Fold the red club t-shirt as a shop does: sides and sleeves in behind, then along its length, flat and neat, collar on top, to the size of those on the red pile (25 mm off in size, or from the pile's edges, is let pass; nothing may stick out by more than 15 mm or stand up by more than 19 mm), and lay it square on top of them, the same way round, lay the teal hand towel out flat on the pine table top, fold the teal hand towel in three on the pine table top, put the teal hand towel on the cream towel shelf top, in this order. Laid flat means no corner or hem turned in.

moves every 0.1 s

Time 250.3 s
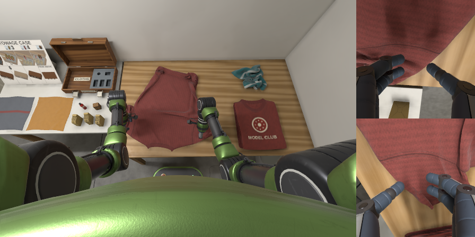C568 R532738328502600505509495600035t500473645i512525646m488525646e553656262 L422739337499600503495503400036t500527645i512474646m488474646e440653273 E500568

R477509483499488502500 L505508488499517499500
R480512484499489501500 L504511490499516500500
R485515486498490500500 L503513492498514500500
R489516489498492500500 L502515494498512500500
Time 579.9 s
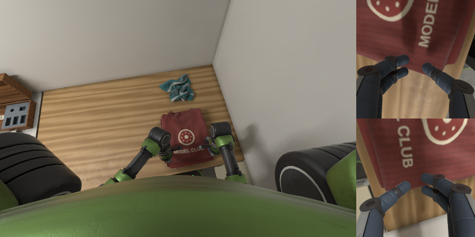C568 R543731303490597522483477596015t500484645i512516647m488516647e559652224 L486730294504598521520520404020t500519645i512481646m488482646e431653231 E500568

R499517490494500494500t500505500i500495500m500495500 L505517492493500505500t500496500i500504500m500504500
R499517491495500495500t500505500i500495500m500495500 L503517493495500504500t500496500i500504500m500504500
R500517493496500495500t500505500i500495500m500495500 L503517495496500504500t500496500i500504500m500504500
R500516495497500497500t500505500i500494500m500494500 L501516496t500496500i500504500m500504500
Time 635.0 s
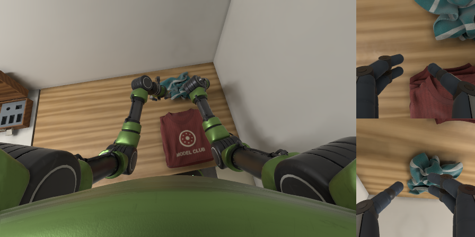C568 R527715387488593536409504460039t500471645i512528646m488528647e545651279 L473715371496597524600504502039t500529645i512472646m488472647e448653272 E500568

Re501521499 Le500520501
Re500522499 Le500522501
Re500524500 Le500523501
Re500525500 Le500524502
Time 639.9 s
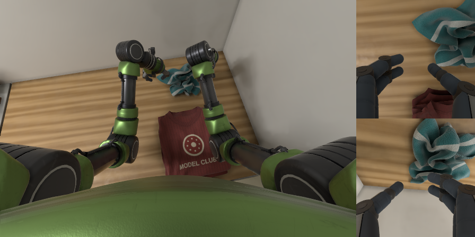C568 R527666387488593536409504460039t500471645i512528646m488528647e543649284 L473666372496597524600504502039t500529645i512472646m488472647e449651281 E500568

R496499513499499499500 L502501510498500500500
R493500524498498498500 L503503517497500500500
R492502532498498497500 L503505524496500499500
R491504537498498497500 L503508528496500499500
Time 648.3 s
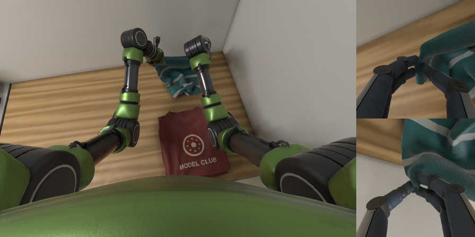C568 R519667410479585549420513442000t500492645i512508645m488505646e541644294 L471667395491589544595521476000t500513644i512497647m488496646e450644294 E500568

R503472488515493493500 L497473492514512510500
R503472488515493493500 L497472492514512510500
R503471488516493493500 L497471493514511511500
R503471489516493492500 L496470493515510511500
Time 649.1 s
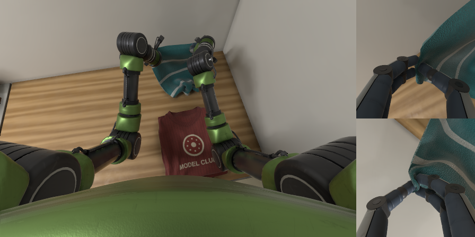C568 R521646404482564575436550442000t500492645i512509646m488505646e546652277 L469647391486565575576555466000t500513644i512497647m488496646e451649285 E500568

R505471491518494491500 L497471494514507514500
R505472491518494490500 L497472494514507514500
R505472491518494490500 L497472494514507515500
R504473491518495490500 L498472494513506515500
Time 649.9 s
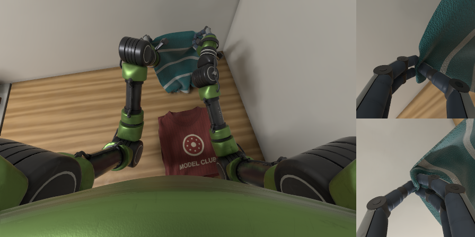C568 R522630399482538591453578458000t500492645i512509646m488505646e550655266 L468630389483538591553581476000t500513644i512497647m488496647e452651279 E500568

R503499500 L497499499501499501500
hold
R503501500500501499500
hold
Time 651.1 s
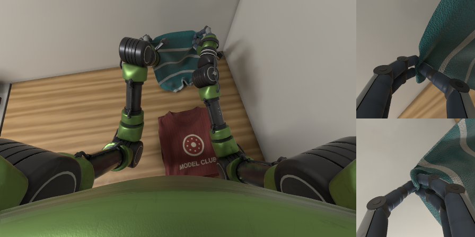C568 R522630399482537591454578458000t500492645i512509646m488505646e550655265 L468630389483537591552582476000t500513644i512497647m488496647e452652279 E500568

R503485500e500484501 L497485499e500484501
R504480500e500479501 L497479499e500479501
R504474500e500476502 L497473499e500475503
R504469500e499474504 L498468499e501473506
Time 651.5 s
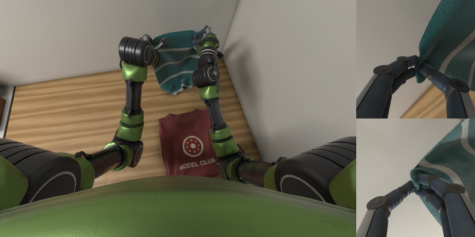C568 R522629399482537591454578458000t500492645i512509646m488505646e550656265 L468629389483537591552582476000t500513644i512497647m488496647e452652279 E500568

R503471501e499474504 L498470499e501473505
R503473501e500474503 L497473500e500474503
R503476501e500474501 L497475500e499474501
R503475500e500474501 L497475499e499474501
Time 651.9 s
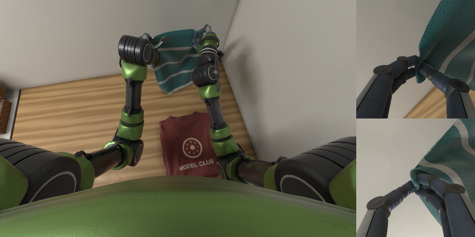C568 R522628399482537591454578458000t500492645i512509646m488505646e550656266 L468628389483537591552582476000t500513644i512497647m488496647e453652280 E500568

R503474500e500474501 L497474499e500474501
R503473500e500474502 L497474499e500474502
R503475500e500474501 L497474499e500474501
R504475500e500474501 L498474499e500474501
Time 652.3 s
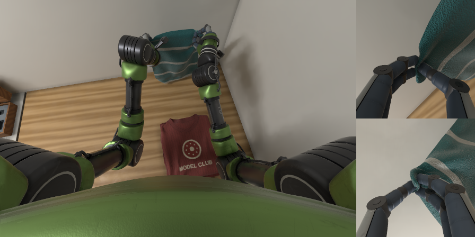C568 R522628399482537591454578458000t500492645i512509646m488505646e550656266 L468628389483537591552582476000t500513644i512497647m488496647e453652280 E500568

R504476500e500474501 L498475499e500474500
R504475500e500474501 L498475499e500474501
R503475500e500474501 L497475499e500474501
R503475500e500474502 L497474499e500474501
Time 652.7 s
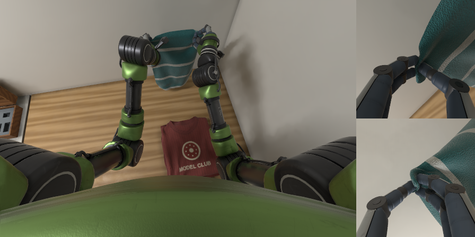C568 R522628399482537591454578458000t500492645i512509646m488505646e550656266 L469628389483537591552582476000t500513644i512497647m488496647e453652280 E500568

R503475500e500474501 L497475499e499474501
R503474500e500474502 L497474500e500474501
R503474500e500474502 L497475500e500474501
R503474500e500474502 L497474499e500474502
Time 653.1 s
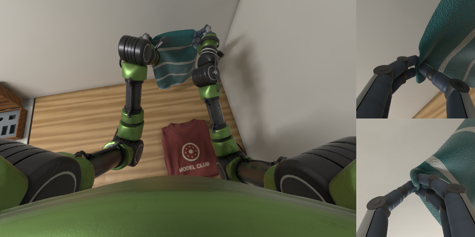C568 R522628399482537591454578458000t500492645i512509646m488505646e550656266 L468629389483537591552582476000t500513644i512497647m488496647e453652280 E500568

R503475500e500474502 L497474499e500474502
R504476500e500474501 L497475499e500474501
R504478500e500474500 L498478499e499475499
R504483500e501477499 L498483499e499478497
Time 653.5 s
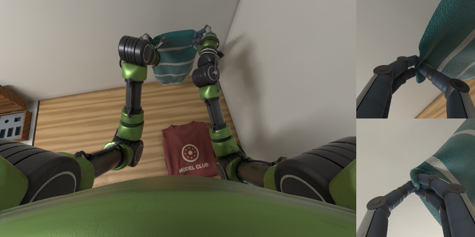C568 R522629399482537591454578458000t500492645i512509646m488505646e550656265 L469629389483537591552582476000t500513644i512497647m488496647e453652279 E500568

R503489500e500484500 L497489499e499485498
R503496500 L497495499
hold
hold
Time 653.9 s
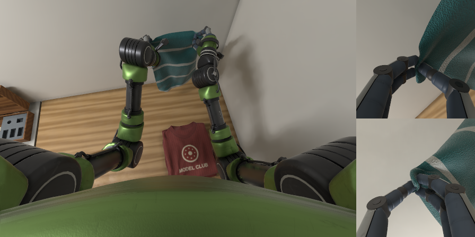C568 R522630399482537591454578458000t500492645i512509646m488505646e550655265 L468630389483537591552582476000t500513644i512497647m488496647e452651279 E500568

hold
hold
hold
hold
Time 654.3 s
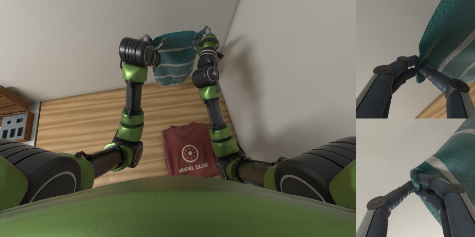C568 R522630399482537591454578458000t500492645i512509646m488505646e550655265 L468630389483537591552582476000t500513644i512497647m488496647e452651278 E500568

hold
hold
hold
hold
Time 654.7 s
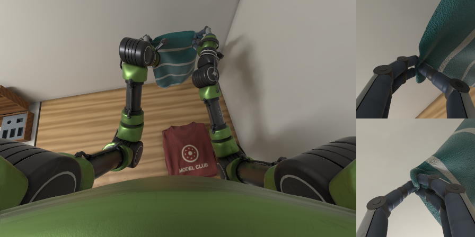C568 R522630399482537591454578458000t500492645i512509646m488505646e550655265 L468630389483537591552582476000t500513644i512497647m488496647e452651279 E500568

hold
hold
hold
hold
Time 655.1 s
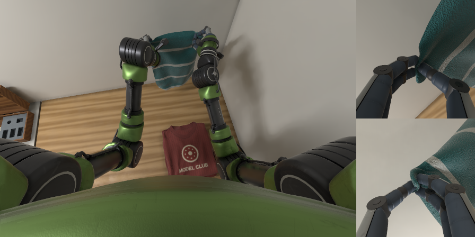C568 R522630399482537591454578458000t500492645i512509646m488505646e550655265 L468630389483537591552582476000t500513644i512497647m488496647e452651279 E500568

hold
hold
hold
hold
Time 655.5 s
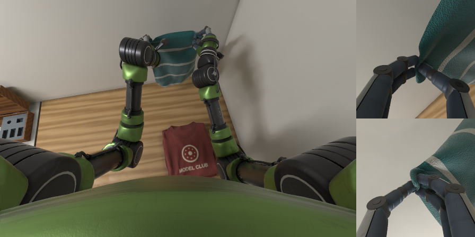C568 R522630399482537591454578458000t500492645i512509646m488505646e550655265 L468630389483537591552582476000t500513644i512497647m488496647e452651278 E500568

hold
hold
hold
hold
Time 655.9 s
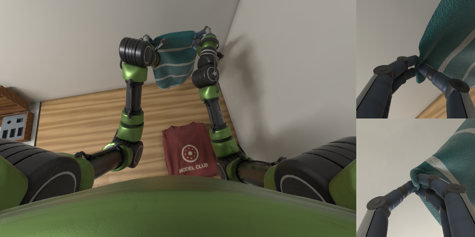C568 R522630399482537591454578458000t500492645i512509646m488505646e550655265 L468630389483537591552582476000t500513644i512497647m488496647e452651279 E500568

hold
hold
hold
hold
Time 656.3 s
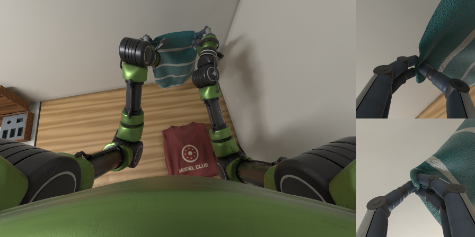C568 R522630399482537591454578458000t500492645i512509646m488505646e550655265 L468630389483537591552582476000t500513644i512497647m488496647e452651279 E500568

hold
hold
hold
hold
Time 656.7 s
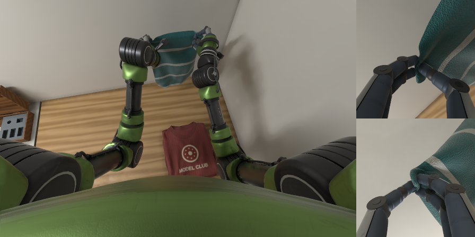C568 R522630399482537591454578458000t500492645i512509646m488505646e550655265 L468630389483537591552582476000t500513644i512497647m488496647e452651279 E500568

hold
hold
hold
hold
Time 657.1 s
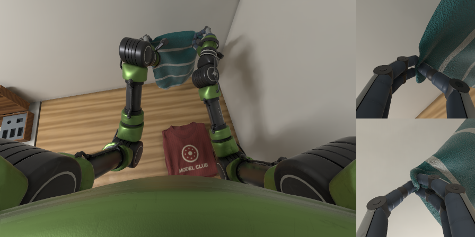C568 R522630399482537591454578458000t500492645i512509646m488505646e550655265 L468630389483537591552582476000t500513644i512497647m488496647e452651279 E500568

hold
hold
hold
hold
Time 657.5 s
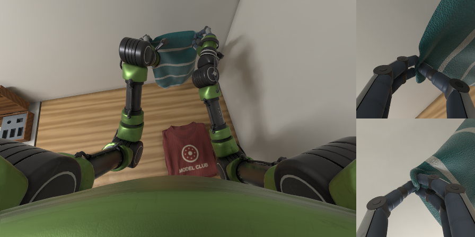C568 R522630399482537591454578458000t500492645i512509646m488505646e550655265 L468630389483537591552582476000t500513644i512497647m488496647e452651279 E500568

hold
hold
hold
hold
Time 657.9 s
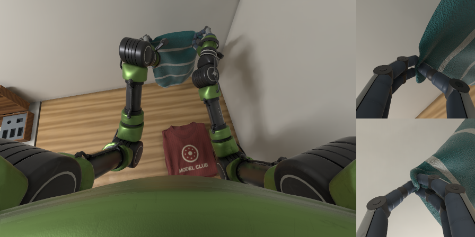C568 R522630399482537591454578458000t500492645i512509646m488505646e550655265 L468630389483537591552582476000t500513644i512497647m488496647e452651279 E500568

hold
hold
hold
hold
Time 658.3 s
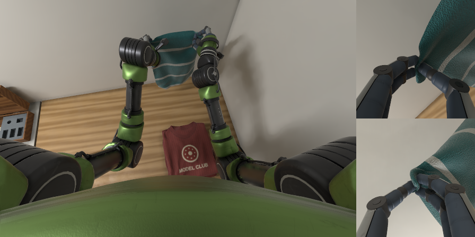C568 R522630399482537591454578458000t500492645i512509646m488505646e550655265 L468630389483537591552582476000t500513644i512497647m488496647e452651279 E500568

hold
hold
hold
hold
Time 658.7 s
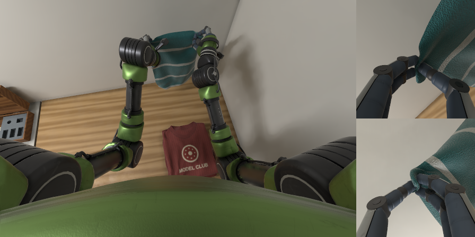C568 R522630399482537591454578458000t500492645i512509646m488505646e550655265 L468630389483537591552582476000t500513644i512497647m488496647e452651279 E500568

hold
hold
hold
hold
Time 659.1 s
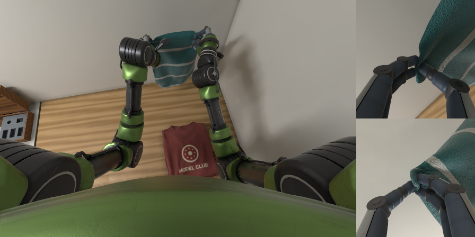C568 R522630399482537591454578458000t500492645i512509646m488505646e550655265 L468630389483537591552582476000t500513644i512497647m488496647e452651279 E500568

hold
hold
hold
hold
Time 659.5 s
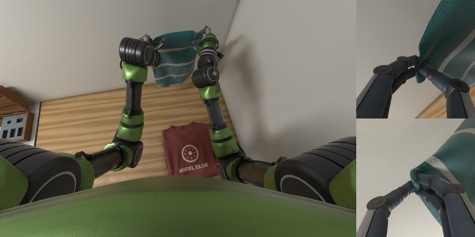C568 R522630399482537591454578458000t500492645i512509646m488505646e550655265 L468630389483537591552582476000t500513644i512497647m488496647e452651279 E500568

hold
hold
hold
R502500500 L498500499
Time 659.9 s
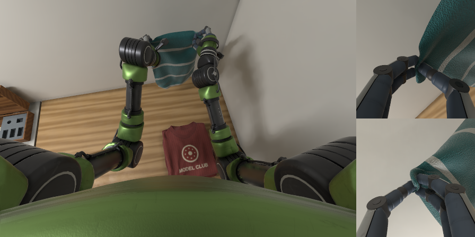C568 R522630399482537591454578458000t500492645i512509646m488505646e550655265 L468630389483537591552582476000t500513644i512497647m488496647e452651279 E500568

R501500500 L500500499
R500500499 L501500500
R500501499 L501500500
R500500499
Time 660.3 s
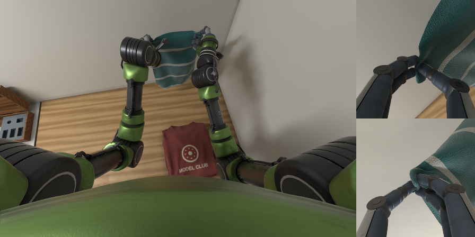C568 R521630399482537591454578459000t500492645i512509646m488505646e550655265 L469630389483537591552582476000t500512644i512497647m488496647e453651279 E500568

L500500499
hold
hold
hold
hold
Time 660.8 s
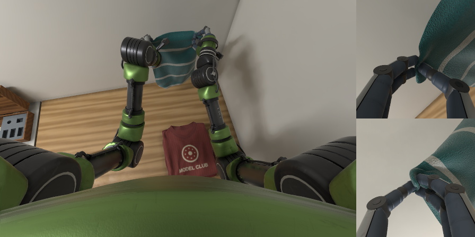C568 R521630399482538591454579459000t500492645i512509646m488505646e550655265 L469630389483537591552582476000t500512644i512497647m488496647e453651279 E500568

hold
hold
hold
B498504502
B493513504
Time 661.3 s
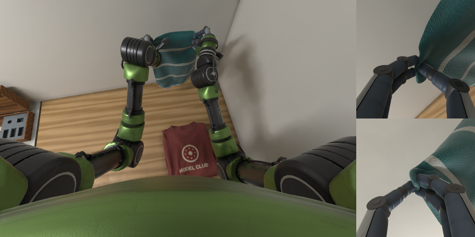C568 R521630399482538591454578459000t500492645i512509646m488505646e549655265 L469630389483537591552582476000t500512644i512497647m488496647e452651279 E500568

B488523508
B483533511
B478541514
B474548517
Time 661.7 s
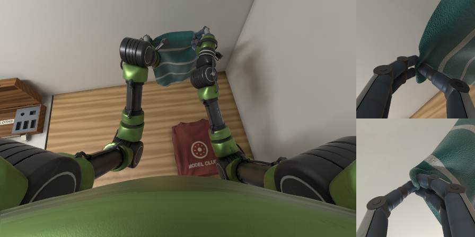C568 R520630398482538591454578459000t500492645i512509646m488505646e551655265 L468630388483537591552582476000t500512644i512497647m488496647e454651279 E500568

B471554519
B469558520
B468560521
B468560521
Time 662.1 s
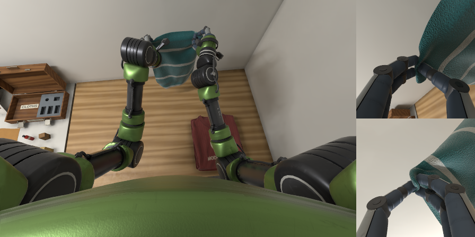C568 R521630399482537591454579459000t500492645i512509646m488505646e553655266 L469630389483537591552582476000t500512644i512497647m488496647e456651281 E500568

B468559521
B469557520
B471552519
B475547517
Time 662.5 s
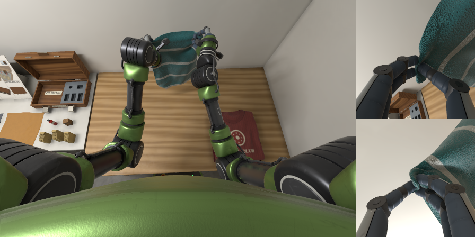C568 R521629399482537591454579459000t500492645i512509646m488505646e554655267 L470630389483537591552582476000t500512644i512497647m488496647e457651281 E500568

B479539514
B484531511
R506502502 B489521507
B494512504
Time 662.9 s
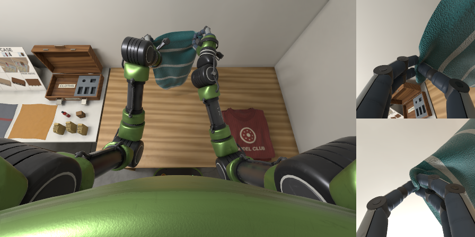C568 R522630400482538591454579459000t500492645i512509646m488505646e552655266 L470630390483537591552582476000t500512644i512497647m488496647e455651280 E500568

hold
hold
hold
hold
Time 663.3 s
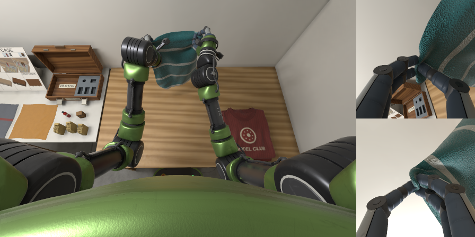C568 R521630399482538591454578459000t500492645i512509646m488505646e549655265 L469630389483537591552582476000t500512644i512497647m488496647e452651279 E500568

hold
hold
hold
hold
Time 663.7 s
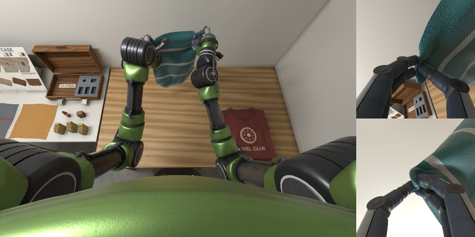C568 R521630399482537591454579459000t500492645i512509646m488505646e550655265 L469630389483537591552582476000t500512644i512497647m488496647e453651279 E500568

hold
hold
R501499499500500500500 L501499499500500500500
L500499498
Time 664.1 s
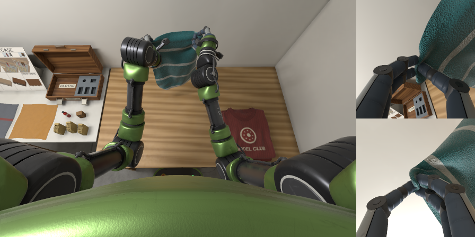C568 R521630399482537591454578459000t500492645i512509646m488505646e549655265 L469630389483537591552582476000t500512644i512497647m488496647e453651279 E500568

hold
hold
hold
hold
